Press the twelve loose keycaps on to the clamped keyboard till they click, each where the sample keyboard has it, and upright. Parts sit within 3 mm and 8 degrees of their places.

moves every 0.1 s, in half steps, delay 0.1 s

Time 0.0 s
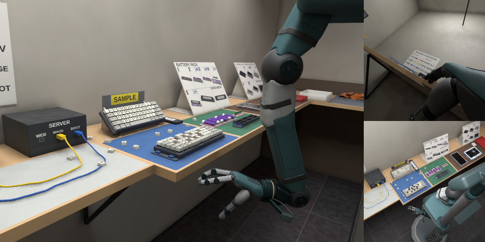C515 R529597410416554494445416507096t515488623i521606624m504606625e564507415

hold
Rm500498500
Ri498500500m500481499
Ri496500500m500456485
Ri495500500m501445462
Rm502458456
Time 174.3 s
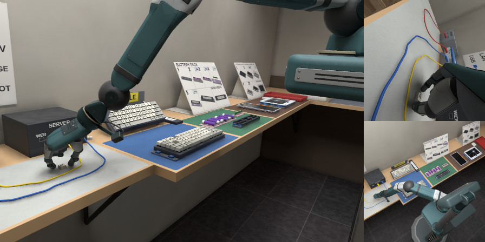C515 R428576410471587540419499442016t516525624i516568626m506544574e517458411

R506506498523478517500
R504504499512490509500
hold
hold
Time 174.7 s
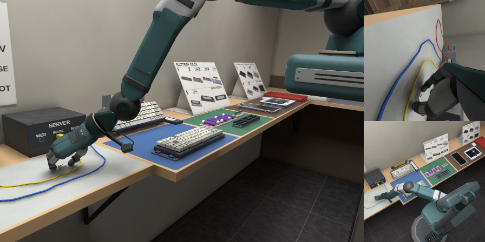C515 R428577410456577547428500431016t516525624i516568626m506544574e517459410

R502500499500500500500t500505500i500494500
R503500498
R503500498t500505500i500494500
Rt499504500i500493500
Rt500504500i501494500
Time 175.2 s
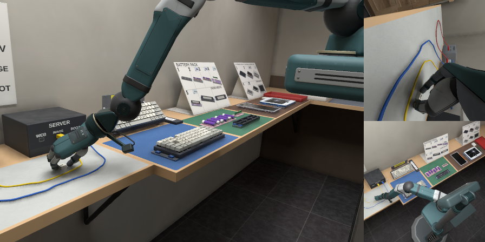C515 R428577409455577546428500431009t515530624i516563626m506544574e517459410

R500500500497502500500t500504500i501493500
R498500501491508492500t500501500i500496499
R497500502482516483500m500500499
R495500504471528479500m500500498
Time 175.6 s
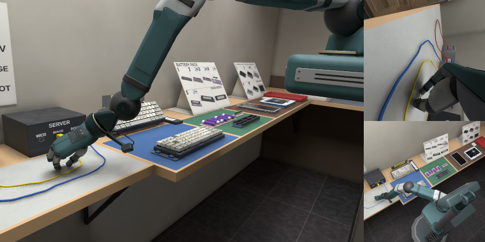C515 R428577409457578546427499432005t515531625i516559627m506544574e517459410

R494498505463538475500
R494498505462544476500
R493500508460548480500
R496500508461550485500
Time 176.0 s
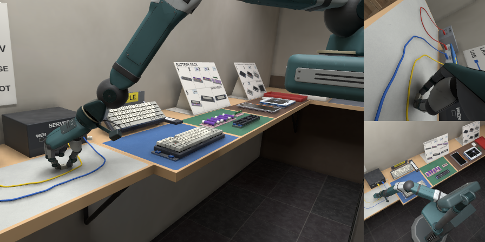C515 R428576409483593531411499454006t514530625i516559626m507544572e517458411

R496502508461550489500
R498502507462552494500
R499502508462552496500
R500502510461552502500
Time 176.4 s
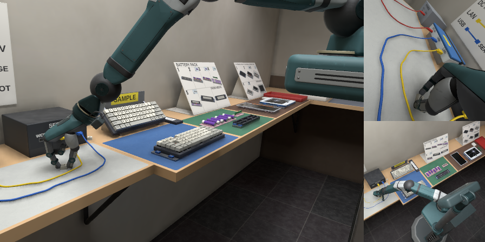C515 R428576410499600506400500491006t514530625i516558626m507544572e517459414

R502502509462552506500
R503504508462552509500
R505504506460550513500
R506506505461546518500
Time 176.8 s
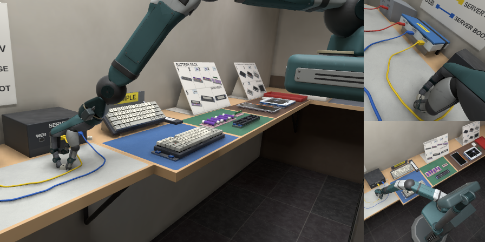C515 R428576410493597479404500529006t514530625i516558626m507544572e517458416

R506506505465542520500
R506506505471532517500
R506502505481520515500
R517486509492510509500
